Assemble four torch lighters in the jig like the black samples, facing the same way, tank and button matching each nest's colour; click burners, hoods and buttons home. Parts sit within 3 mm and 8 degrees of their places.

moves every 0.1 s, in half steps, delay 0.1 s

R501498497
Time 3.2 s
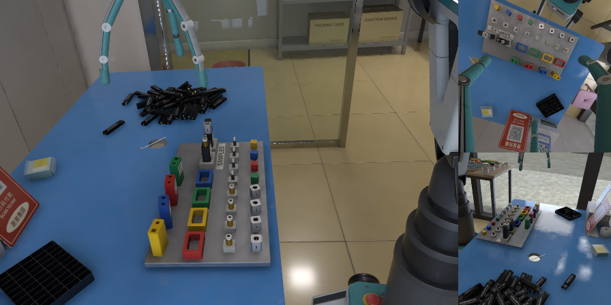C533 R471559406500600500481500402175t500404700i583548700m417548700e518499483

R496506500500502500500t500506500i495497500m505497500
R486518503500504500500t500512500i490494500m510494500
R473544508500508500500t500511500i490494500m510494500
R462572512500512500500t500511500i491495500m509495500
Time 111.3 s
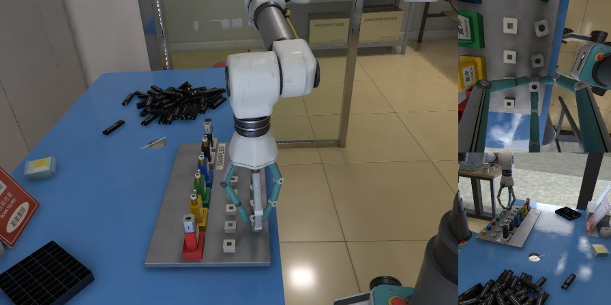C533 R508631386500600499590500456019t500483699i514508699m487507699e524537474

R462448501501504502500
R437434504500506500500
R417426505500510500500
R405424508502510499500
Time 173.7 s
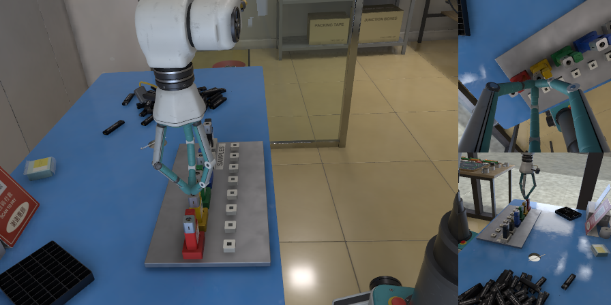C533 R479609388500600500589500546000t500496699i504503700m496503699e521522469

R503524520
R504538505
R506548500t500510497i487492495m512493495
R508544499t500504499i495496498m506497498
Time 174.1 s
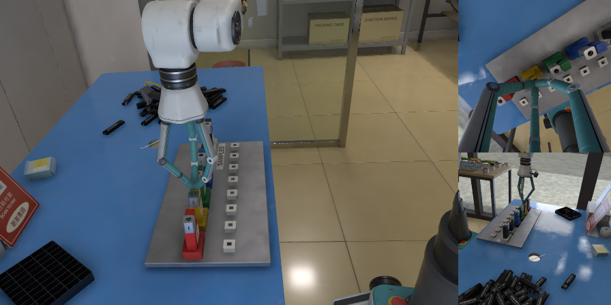C533 R479612394500600499589500546000t500496699i504503699m496503699e523524473

R506538500t500510496i488492495m513493495
R504518500t500516494i480487491m520488491
R501494502t500517493i479487490m522487490
R501482515
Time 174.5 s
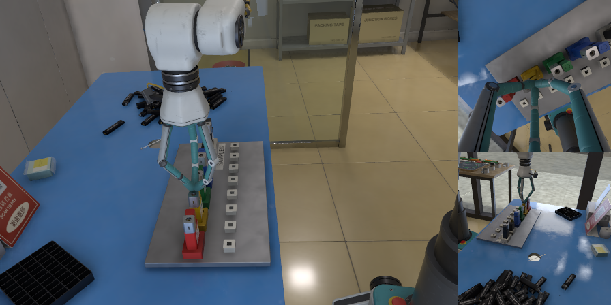C533 R480613394499600499589501546000t500496698i504503698m495503698e523525473

R501472532e517478530
R505470558
R505476577t500517494
R506494579
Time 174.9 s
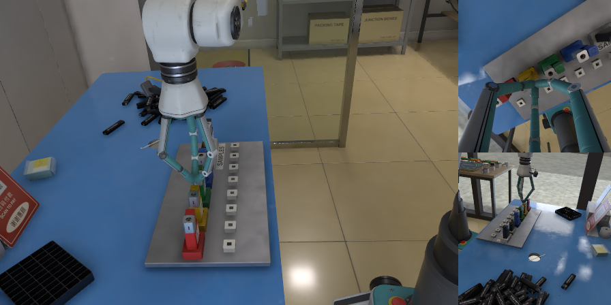C533 R479610398500600500589500546000t500496698i504503699m496503699e525522477

R504508569
R503518544t500517493
R503524520
R504536505t500514495i482489493m517489493
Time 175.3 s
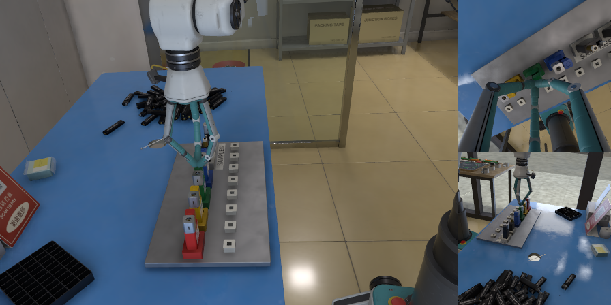C533 R480610410500600499589500546000t500496699i504503699m496503699e531523486

R506546500t500504498i493495498m506496498
R506542500t500506498i491494497m509495497
R506538500t500513495i483489493m516490493
R502516499t500517493i478487490m521487490e497504499
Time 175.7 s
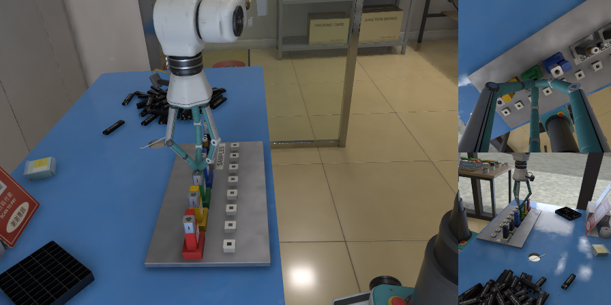C533 R480613411499600500589501546000t500496699i504503698m495503698e531525486

R501494502e501490502
R500482513
R501472532
R504470556
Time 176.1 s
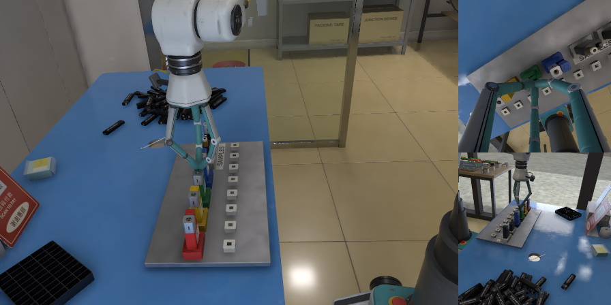C533 R480613412500600500589500546000t500496698i504503699m496503699e531523486

R505476577
R506494579
R505508566
R505518541
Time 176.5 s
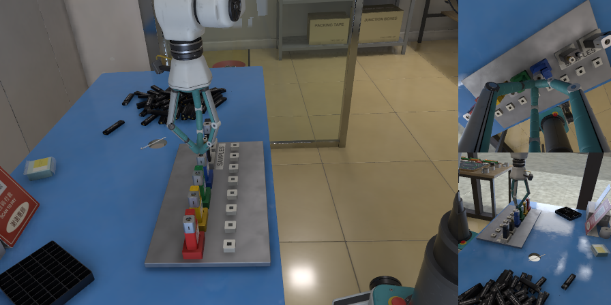C533 R480609422500600499589500546000t500496698i503503699m495503699e537522494

R503524520e511510513
R504536505t500514495i483489492m518490492e501516502
R504546500t500505499i494496498m507497498e501520502
R507544497t500504499i495497499m505497499
